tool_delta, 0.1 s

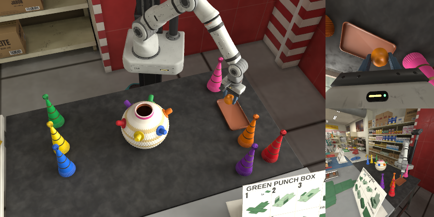R 357 1209 991, 1 100 0, -72 1 69, 49. Base. Camera 1290, 1 79 61, 100 -1 0

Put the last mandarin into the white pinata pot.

R538513465499499501496
